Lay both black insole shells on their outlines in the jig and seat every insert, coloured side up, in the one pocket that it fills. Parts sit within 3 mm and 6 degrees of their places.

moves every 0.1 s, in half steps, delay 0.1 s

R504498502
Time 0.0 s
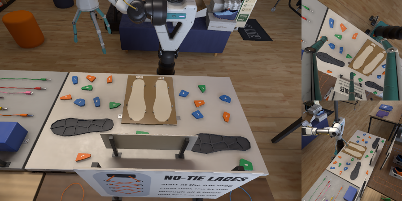C551 R440609427500600500600500501175t500404700i583548700m417548700e407552508

R502498501
R498498499498500499500
R490500497496500498500
R480502494496498495500
R471506490495498493500e478546504
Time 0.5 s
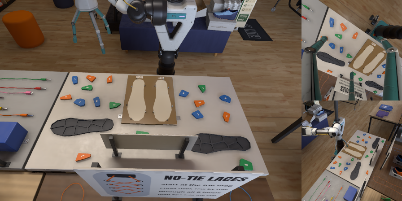C551 R439610426501600499600499501175t500404700i583548700m417548700e406553508

R463510485494496490500e472558501
R456516480492496489500e469568500
R452520475492494489500e466572496
R449528472492492489500e466578487
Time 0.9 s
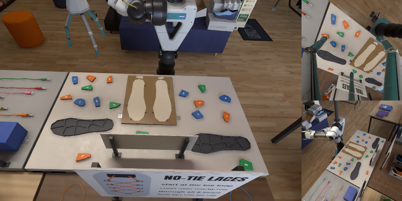C551 R432612423508600495600492503175t500404700i583548700m417548700e402562509

R450534465492488489500e467584481
R452542457492486489500e468588470
R456546450491484491500e472586459
R461550444493482492500e475584449
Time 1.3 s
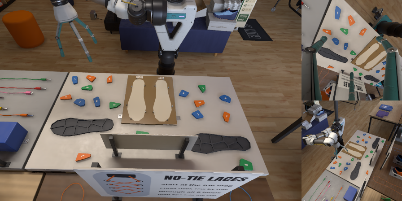C551 R423619416516598491598485511175t500404700i583548700m417548700e396577505

R467552438496478495500e479574440
R475550431497476496500e484566426
R484548426497474501500e488554422
R490542423498472504500e494542416
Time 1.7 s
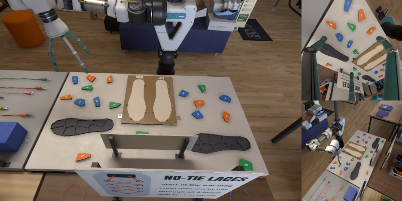C551 R418628404522597491595481525175t500404700i583548700m417548700e392591494

R497536422499472506500e500532412
R499528423500472509500e503524411
R503520425500472513500
R503510429501474516500
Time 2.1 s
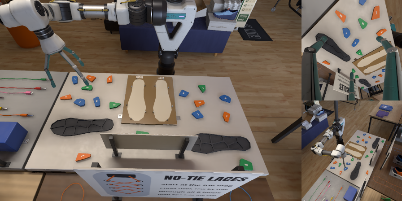C551 R416635390520598495589484542175t500404700i583548700m417548700e391598478

R503502437501476516500
R501494442501478516500
R500488448500480518500e515482440
R500484457502482519500
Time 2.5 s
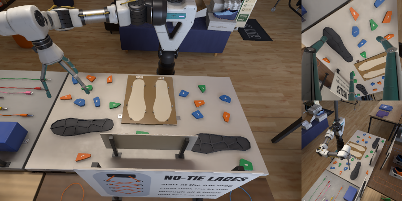C551 R415636378511599498583491555175t500404700i583548700m417548700e394601461

R498482465501486516500e509454469
R499484475501488512500
R496484482500492509500
R498488490501496507500
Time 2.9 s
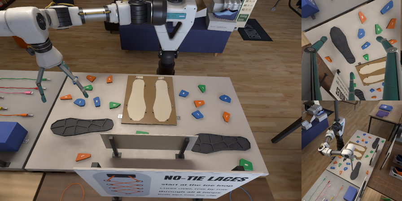C551 R414634372503600500578498562175t500404700i583548700m417548700e396594454

R500494496500498504500
R503496499
hold
hold
hold
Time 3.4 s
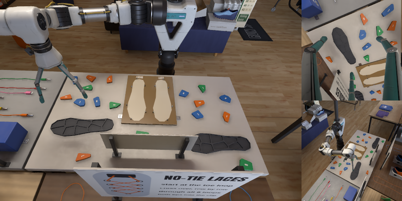C551 R414633370500600500577500563175t500404700i583548700m417548700e397593452

hold
R503496504
R504494505
hold
R504494505
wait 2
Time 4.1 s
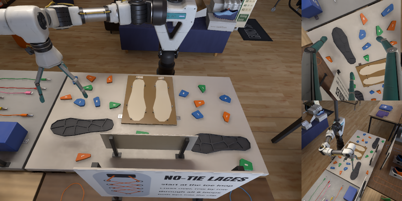C551 R414633371500600500577500563175t500404700i583548700m417548700e397593452

hold
R501510498500502500500t500505500i495497500m505497500
R498524490499504502500t500511500i491495500m509495500
R493548478499506502500t500512500i490494500m510494500
R490566468500508500500t500511500i491495500m509495500
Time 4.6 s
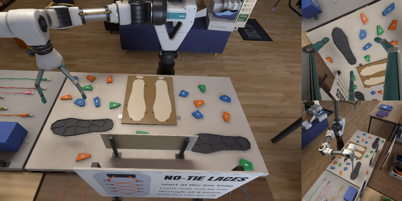C551 R413636370500600500578500562162t500413700i575544700m425544700e397594452

R485586459500512500500t500511500i490495500m510495500
R482598452500512500500t500501500i499500500m501500500
R481604450499512502500t500509501i488493502m512493502
R481604450497512501500t500502500i499499500m501499500
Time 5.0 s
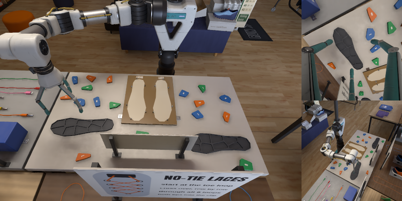C551 R410652362500600501582499557144t500422700i567539700m432539700e398597448

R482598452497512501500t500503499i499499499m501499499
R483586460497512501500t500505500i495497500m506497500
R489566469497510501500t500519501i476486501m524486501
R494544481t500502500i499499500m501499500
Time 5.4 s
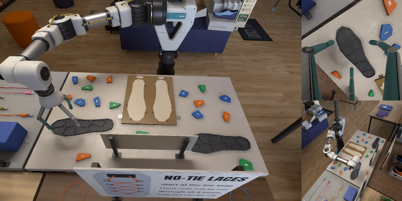C551 R407669353500600501586500551124t500431700i559534701m441534701e401602443

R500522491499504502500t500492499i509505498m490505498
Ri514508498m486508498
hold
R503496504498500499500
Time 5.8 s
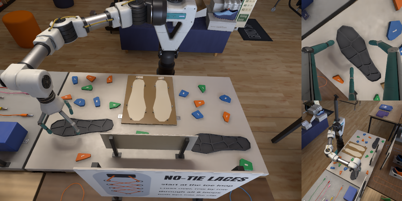C551 R406674351499600500588500548131t500428700i562536699m438536699e402604441

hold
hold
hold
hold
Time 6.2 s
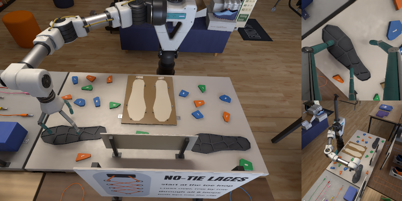C551 R406674351500600500587500548132t500428699i563536699m438536699e402604441

R502490501
R500482500
R496478494
R491480486
R482494470
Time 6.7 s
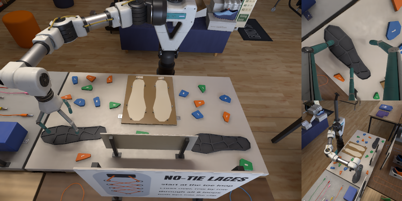C551 R405671350500600500588500548132t500428699i563536699m438536699e402604441

R474508459
R474514462
R481512472
R489506486
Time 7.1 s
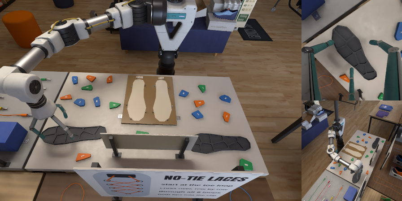C551 R401673344501600500587499548132t500428699i563536699m438536699e406604434

hold
hold
hold
R498506495
R493514487
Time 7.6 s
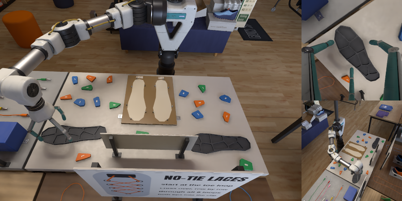C551 R400674342500600500587500548132t500428699i563536699m438536699e407604432

R495512488
R498506495
R502508501
R503518504
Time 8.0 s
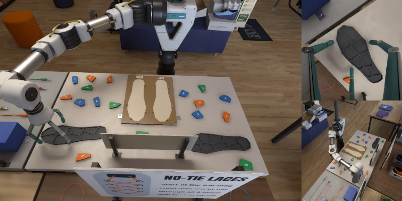C551 R399676340500600500588500548132t500428699i563536699m438536699e409605430

R503522504
R503518504
hold
R502502501
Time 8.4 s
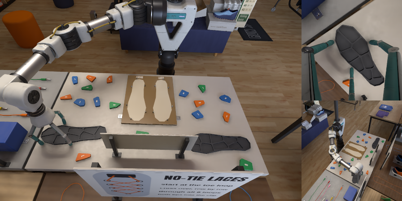C551 R399680340500600500588500548132t500428699i563536699m438536699e409606430

R502502501
hold
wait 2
Rt500503500i496498500m503498500
Rt500505500i494497500m505497500
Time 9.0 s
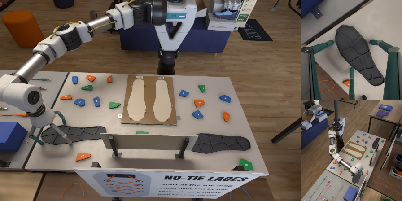C551 R399680340500600500587500548132t500428699i563536699m438536699e409606429

Rt500505500
Rt500506500i494497501m506497501
Rt500506500i494496501m506496501
Rt500506500i494497501
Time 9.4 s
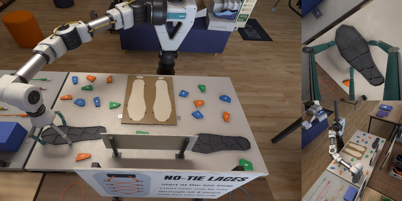C551 R399680340500600500587500548122t500434699i560534699m441534699e409606430

Rt500506500
Rt500501500i499499500m505497500
Rt500499500
Rm505497500
Rt500503501i496498501m503498501
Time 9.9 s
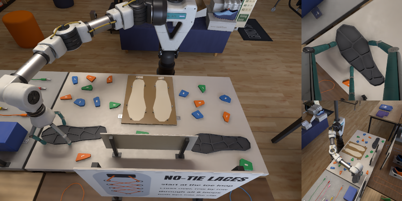C551 R399680340500600500587500549117t500437699i559534699m445532699e409606429

Rt500508500i490495501m508495500
Rt500512500i485492501m513492500
Ri485491501m513493500
Ri486491501m511496501
hold
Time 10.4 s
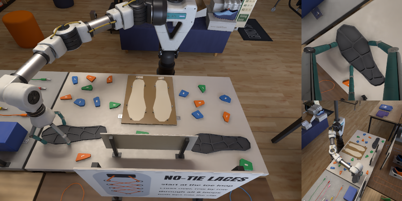C551 R399680340500600500587500548112t500441699i559534699m448529699e409606429

Rm511497501
R501496503m511498500
R501490503
R503476504
R504460505
R514450507500494500500
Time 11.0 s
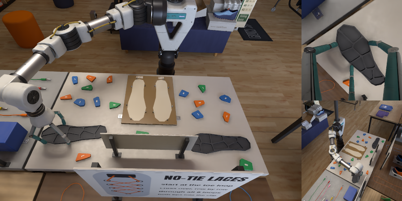C551 R398679340500600500588500548112t500441699i559534699m449529699e409606430

R529450513500488500500t500507500i486490501m511498500e495480504
R554466521500478500500
R579480529500470500500
R604492538502464501500
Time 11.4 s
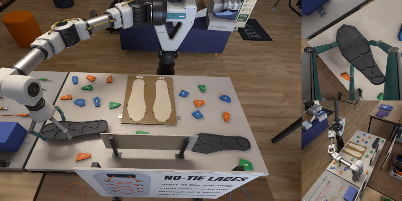C551 R403671341500600499584500554112t500441699i560534699m450530700e407603432

R620496542503460499500
R627496545501460498500m510499500
R629496546501458498500
R628496548501460498500
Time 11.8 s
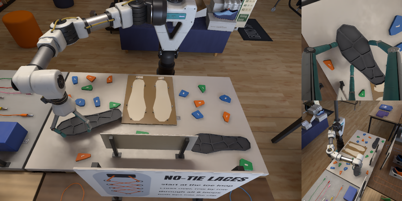C551 R423671348499600500569501572112t500441699i560534699m450530700e405603436

R629498546501460498500
R629498546501460498500e509504487
R629498546501458498500e513500480
R629496546503458499500t501506500i484492501m508498500
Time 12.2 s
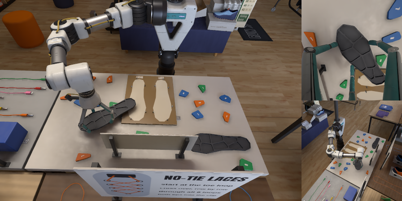C551 R445671356499600499549501587112t500441699i560534699m450531700e405604436

R629498546503460499500
R630496544501460498500
R629496546501460498500
R629496546501460498500
